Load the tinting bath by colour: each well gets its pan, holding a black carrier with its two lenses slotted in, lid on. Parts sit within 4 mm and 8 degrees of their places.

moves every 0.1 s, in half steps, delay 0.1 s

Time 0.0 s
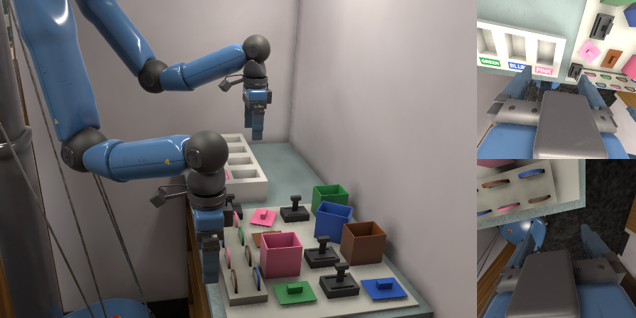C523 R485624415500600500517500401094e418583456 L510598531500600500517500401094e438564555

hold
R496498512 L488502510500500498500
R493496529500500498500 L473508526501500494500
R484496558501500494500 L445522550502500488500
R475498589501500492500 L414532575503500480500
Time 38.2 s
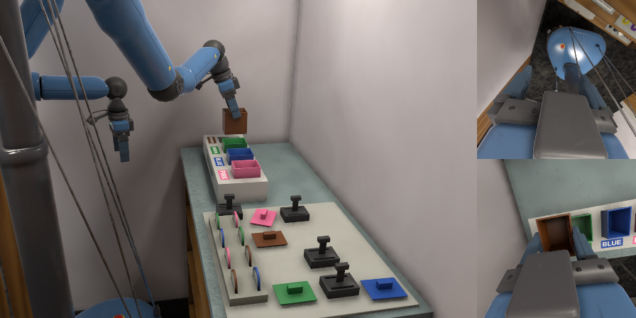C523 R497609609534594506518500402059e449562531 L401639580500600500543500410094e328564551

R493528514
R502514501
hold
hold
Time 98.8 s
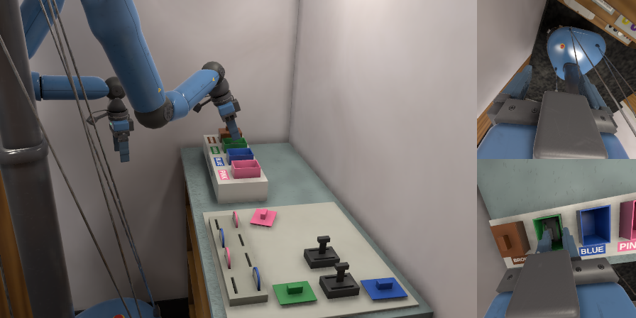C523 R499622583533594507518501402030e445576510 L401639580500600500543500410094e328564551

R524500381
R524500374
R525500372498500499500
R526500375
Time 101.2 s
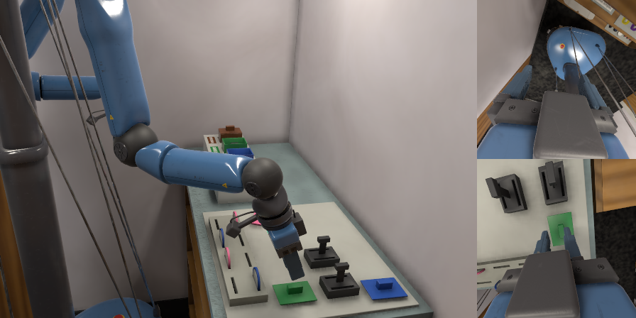C523 R530637425534594507519501402030e443583465 L401639580500600500543500410094e328564551

R503514495
hold
R502500501
R502500501
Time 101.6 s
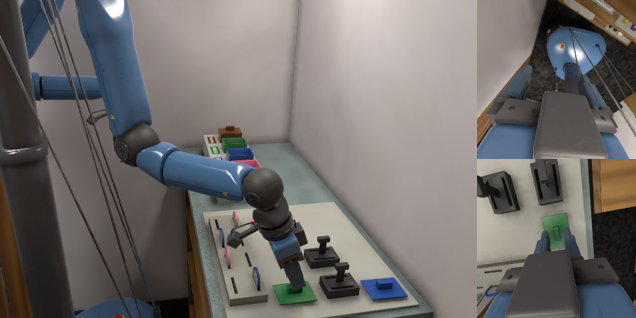C523 R530640423534594506519500402030e444583464 L401639580500600500543500410094e328564551

hold
hold
R499508502
R501518503499498502500
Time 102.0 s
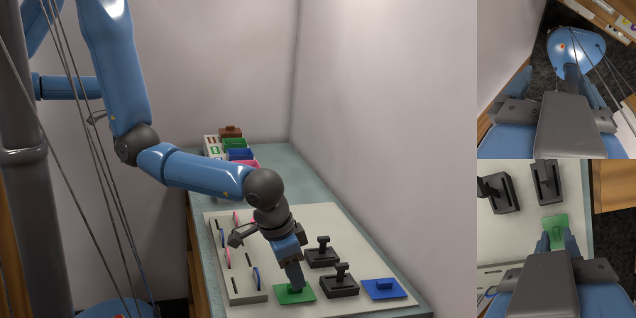C523 R531640423534594506519500402030e444583464 L401639580500600500543500410094e328564551

R501522503
R500522500
R498518499
R501510498500500500470
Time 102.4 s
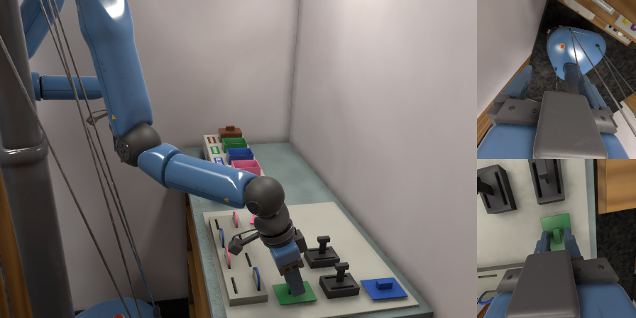C523 R531645424533594506520500402030e445582464 L401639580500600500543500410094e328564551

hold
hold
hold
hold
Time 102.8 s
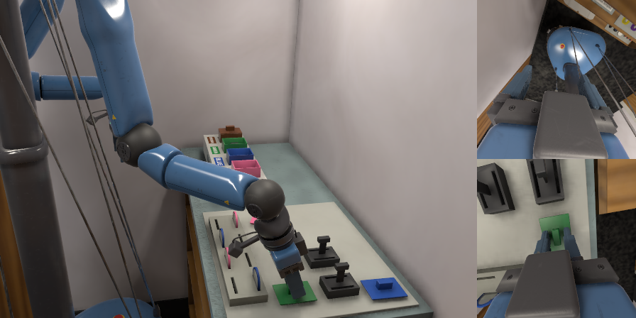C523 R531646424533594506520500402022e445582464 L401639580500600500543500410094e328564551

hold
hold
R500494500
R498486504
R496484518
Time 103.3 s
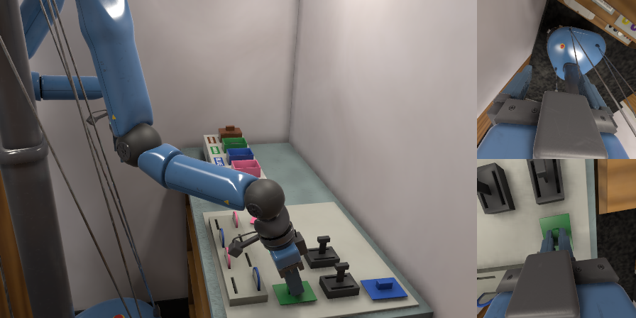C523 R531646424533594506520500402013e445582464 L401639580500600500543500410094e328564551

R493486539
R485480573
R479472605
R476468621
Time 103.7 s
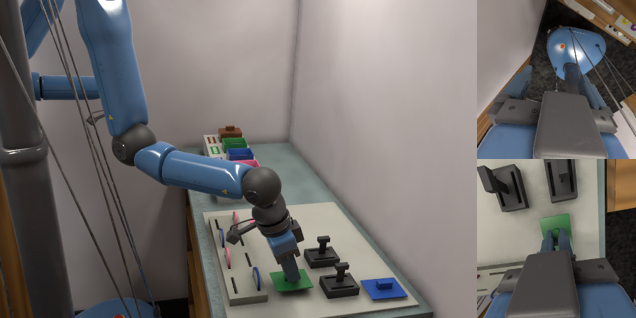C523 R529642433533594506520500402013e440584468 L401639580500600500543500410094e328564551

R474466625503500499500
R476466626
R476468626
R476468626
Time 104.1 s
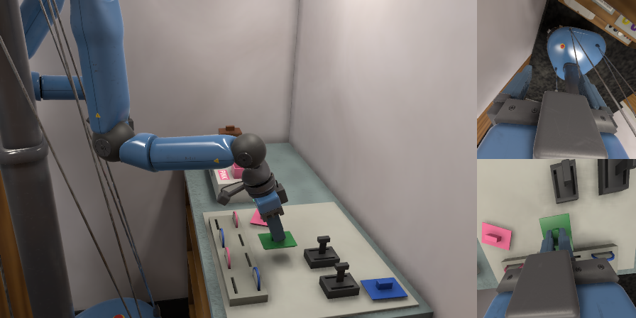C523 R523634460533594506519500402013e426585475 L401639580500600500543500410094e328564551

R477468627
R477468628500502500500
R477468628
R477466628
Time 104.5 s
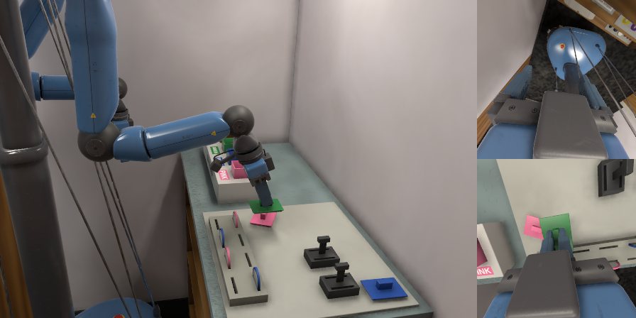C523 R518627488534594505518499402013e420584474 L401639580500600500543500410094e328564551

R477466627
R477468628
R477468628
R477466628
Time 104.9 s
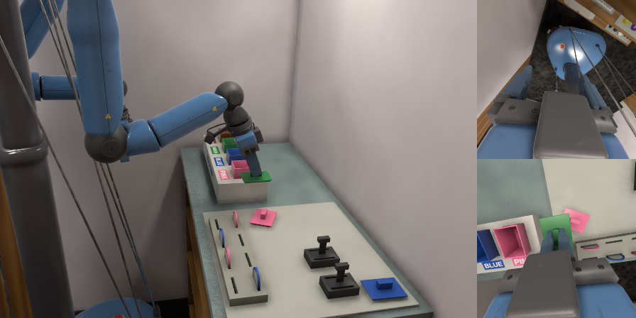C523 R512620515534594505518499402013e425585473 L401639580500600500543500410094e328564551

R476466630
R476466630
R477468628
R477472628
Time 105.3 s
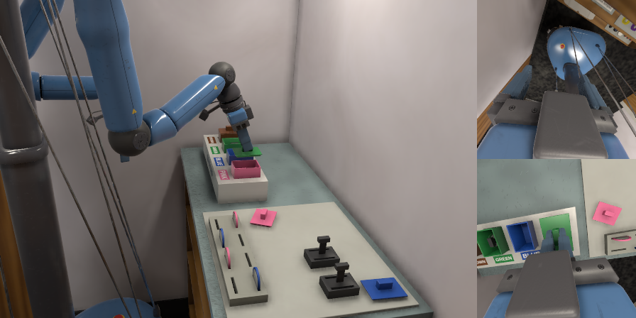C523 R507613543534594505518499402013e436584484 L401639580500600500543500410094e328564551

R477478628
R477498628
R477518624
R479536605
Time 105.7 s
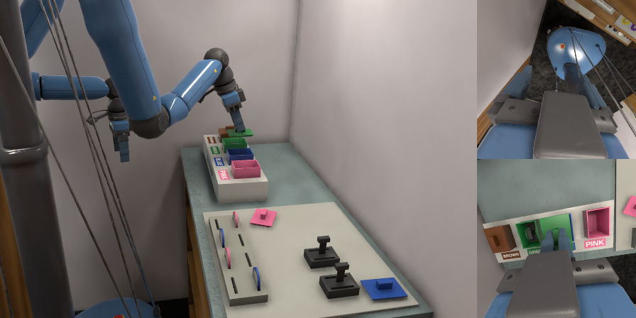C523 R502609571534594505518499402013e444579503 L401639580500600500543500410094e328564551

R485544579
R492538545
R496526518
R501514503
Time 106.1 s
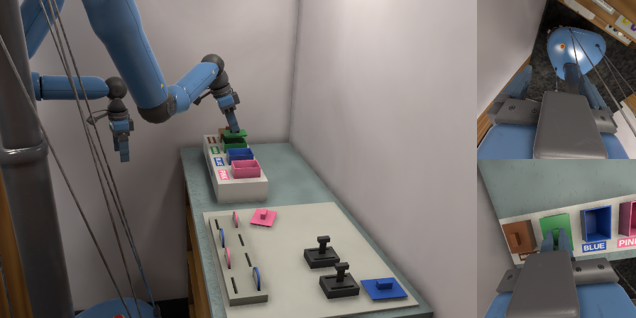C523 R498618589534594505518499402013e446574514 L401639580500600500543500410094e328564551

hold
R501500498
hold
R500500500
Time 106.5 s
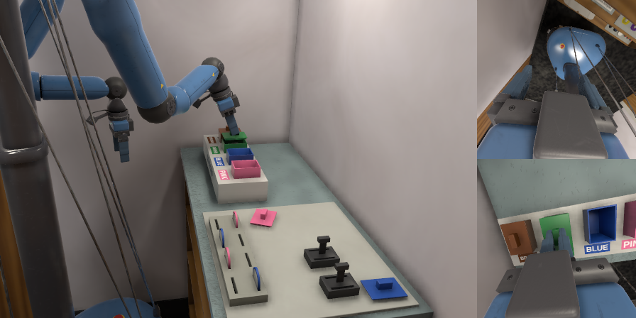C523 R498619590534594506518500402013e445574514 L401639580500600500543500410094e328564551

R500506500
R501510498502502501500
R501514498
R501516498
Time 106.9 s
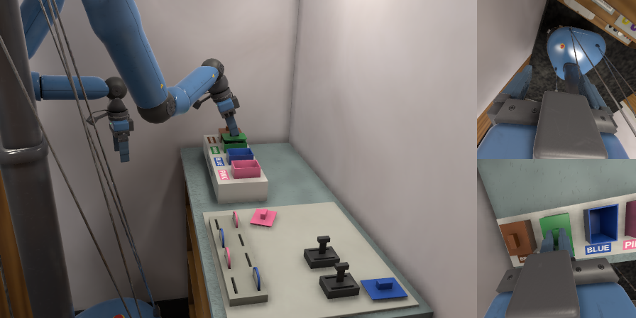C523 R498621590533594506518500402013e445574514 L401639580500600500543500410094e328564551

R501514498
R500510500501500498513
hold
hold
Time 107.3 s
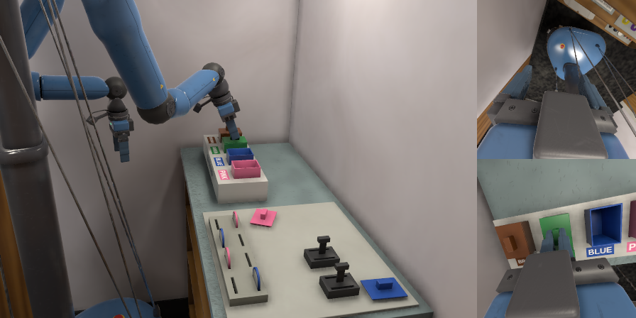C523 R498624590534594506517501401013e445574513 L401639580500600500543500410094e328564551

hold
R500498500
R500480500
R500464500500498500494
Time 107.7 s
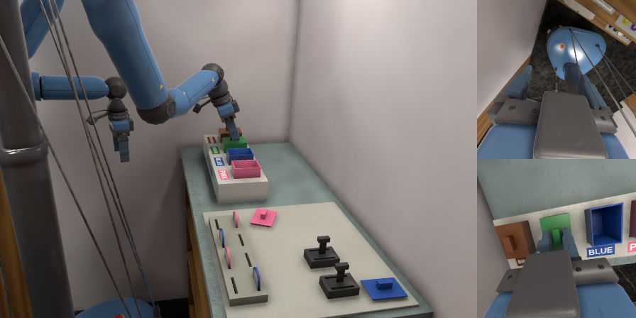C523 R498624590534594506517501402026e445574513 L401639580500600500543500410094e328564551

R500464500
R500476496499502502500
R500490482499508502500
R497500463500514500500
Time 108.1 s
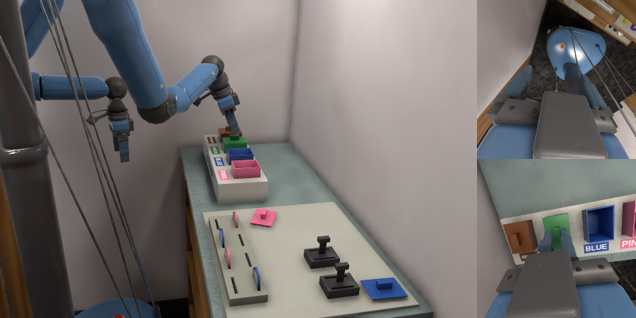C523 R498617589533594506518501402020e446574514 L401639580500600500543500410094e328564551

R496508429500526500500
R492512401499538502500
R491514385498542504500
R491512379498544504500
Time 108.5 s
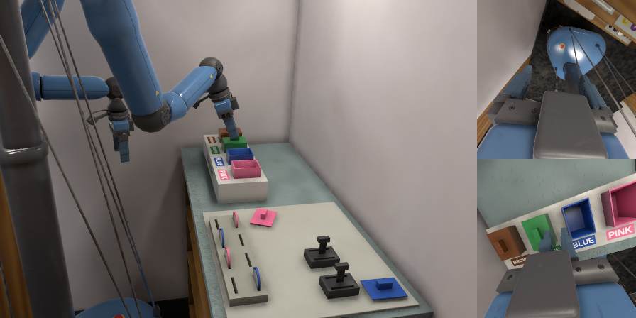C523 R497618575533594500498501400020e443578505 L401639580500600500543500410094e328564551

R491514379499546502500
R491516379499546502500
R493514379501546503500
R493514379501546503500
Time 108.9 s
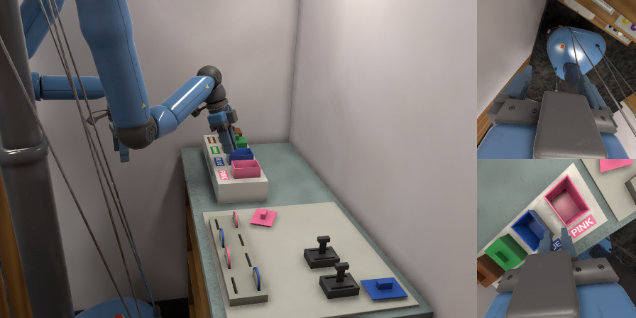C523 R495621548529595489465500406020e436583488 L401639580500600500543500410094e328564551

R491514379499546502500
R490514378499546502500
R490514380501546503500
R490514380501546503500
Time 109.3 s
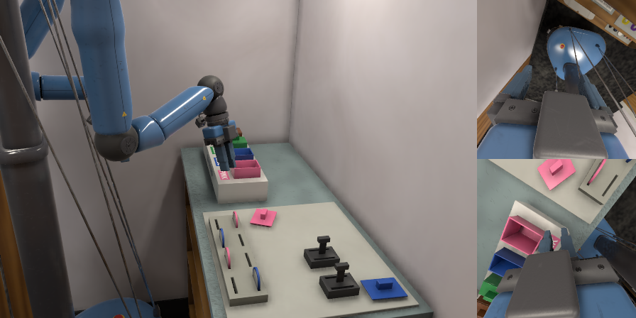C523 R493624521522596481435500424020e427585474 L401639580500600500543500410094e328564551

R493514379499546502500
R493514379500546500500
R493514379500546500500
R491516383502544501500
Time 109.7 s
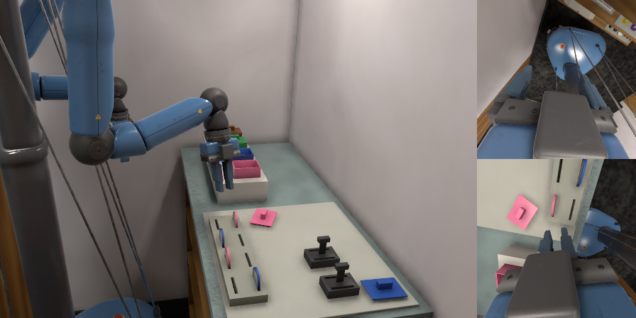C523 R491627495513596476413500451020e416584468 L401639580500600500543500410094e328564551

R493526399500538500500
R497534423500528500500
R499534455500516500500
R500526482
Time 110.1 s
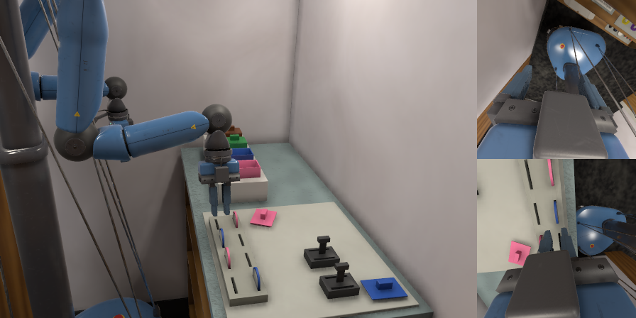C523 R489633473505597475402500478020e408582471 L401639580500600500543500410094e328564551

R502514496
R501504498498500499500
hold
R500500500
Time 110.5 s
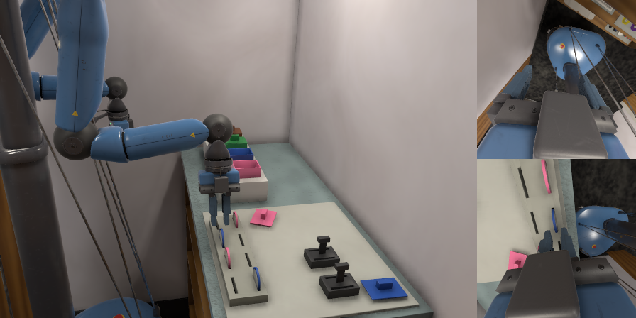C523 R489637471505597475402500481020e408582471 L401639580500600500543500410094e328564551

R502502501
R501512498499500502500
R502522496
R502526496
